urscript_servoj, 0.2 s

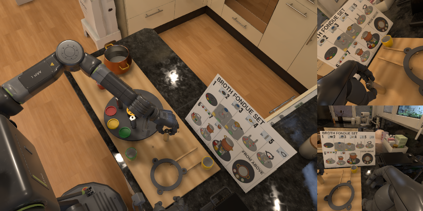R joints 118 99 -109 139 68 -59 82, 367 -311 229, 22 48 -85, 91 -42 0, 35, tips 15 21 124, 24 71 125, 6 72 125, -10 40 66, -22 39 60. L joints 99 12 -117 83 70 -40 57, 546 -44 89, 0 0 -100, -87 50 0, 18, tips 16 -31 124, 24 -65 125, 6 -65 125, -10 -40 62, -21 -40 56. Torso joints 387. Base. Camera 244 -437 1074, 30 45 -84, 84 -55 0
servoj([2.0643, 1.7315, -1.8961, 2.4256, 1.1897, -1.0334, 1.4343]) # right
rq_move(162) # right
set_thumb([0.015, 0.021, 0.124]) # right
set_index([0.024, 0.071, 0.125]) # right
set_middle([0.006, 0.072, 0.125]) # right
set_ring([-0.010, 0.040, 0.066]) # right
set_little([-0.022, 0.039, 0.060]) # right
servoj([1.7251, 0.2065, -2.0354, 1.4420, 1.2167, -0.7026, 0.9883]) # left
rq_move(206) # left
set_thumb([0.016, -0.031, 0.124]) # left
set_index([0.024, -0.065, 0.125]) # left
set_middle([0.006, -0.065, 0.125]) # left
set_ring([-0.010, -0.040, 0.062]) # left
set_little([-0.021, -0.040, 0.056]) # left
set_torso([0.387])
set_base([0.000, 0.000, 0.0000])

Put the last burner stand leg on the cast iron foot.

set_middle([0.006, 0.071, 0.125]) # right
set_little([-0.021, 0.039, 0.060]) # right
rq_move(246) # left
set_thumb([0.016, -0.042, 0.121]) # left
set_index([0.023, -0.059, 0.123]) # left
set_middle([0.006, -0.058, 0.123]) # left
set_ring([-0.010, -0.040, 0.060]) # left
set_little([-0.021, -0.040, 0.055]) # left
